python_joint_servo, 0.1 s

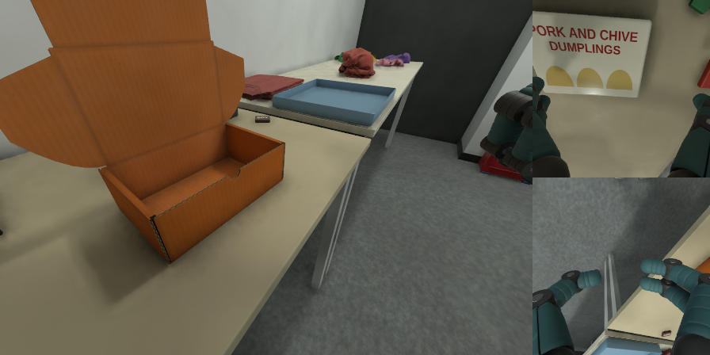R joints 82 88 -74 135 91 -68 -25, 348 -239 154, 7 14 -99, -1 99 14, 43, tips 0 -31 129, 12 29 130, -12 29 130. L joints 52 86 -57 83 96 -67 -114, 454 517 57, 8 -5 -100, 52 85 0, 126, tips 0 94 133, 12 -93 135, -12 -93 135. Torso joints 471. Base. Head 0 35. Camera 196 0 258, 82 0 -57, 0 -100 0
right.servo_j([1.437, 1.542, -1.300, 2.354, 1.586, -1.193, -0.432])
right.gripper.move(0.043)
right.move_thumb(0.000, -0.031, 0.129)
right.move_index(0.012, 0.029, 0.130)
right.move_middle(-0.012, 0.029, 0.130)
left.servo_j([0.902, 1.508, -0.990, 1.442, 1.667, -1.162, -1.987])
left.gripper.move(0.126)
left.move_thumb(0.000, 0.094, 0.133)
left.move_index(0.012, -0.093, 0.135)
left.move_middle(-0.012, -0.093, 0.135)
torso.move(0.471)
base.move(0.000, 0.000, 0.000)
head.move(0.001, 0.609)

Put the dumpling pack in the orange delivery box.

right.servo_j([1.437, 1.542, -1.300, 2.353, 1.586, -1.193, -0.433])
right.move_thumb(0.000, -0.031, 0.130)
right.move_middle(-0.012, 0.030, 0.131)
left.servo_j([0.833, 1.599, -0.983, 1.610, 1.667, -1.097, -1.913])
left.move_thumb(0.000, 0.094, 0.132)
left.move_index(0.012, -0.093, 0.134)
left.move_middle(-0.012, -0.093, 0.134)
